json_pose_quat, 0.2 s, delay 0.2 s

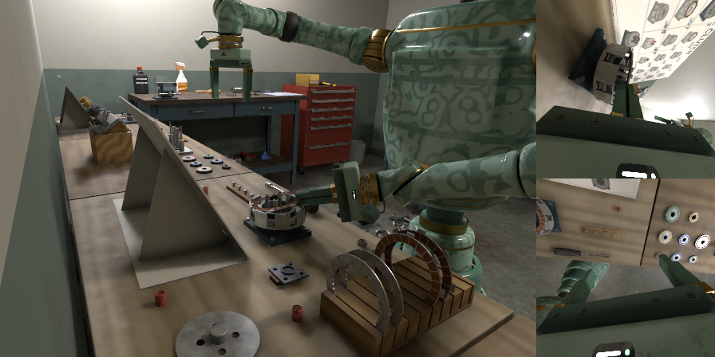R 501 -367 261, 0 0 -100, 36 -93 1, 110. L 500 -14 82, 70 -67 -25, 17 -17 97, 2. Base. Camera 907 526 342, -49 -82 -31, -86 51 2
{"right": {"position": [0.501, -0.367, 0.261], "rotation": [0.003, 0.983, 0.181, 0.002], "gripper": 0.110}, "left": {"position": [0.500, -0.014, 0.082], "rotation": [0.565, 0.728, 0.306, 0.241], "gripper": 0.002}, "base": [0.000, 0.000, 0.000]}

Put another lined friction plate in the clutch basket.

{"right": {"rotation": [0.003, 0.983, 0.182, 0.002]}, "left": {"position": [0.501, -0.014, 0.079], "rotation": [0.563, 0.728, 0.310, 0.240], "gripper": 0.000}}
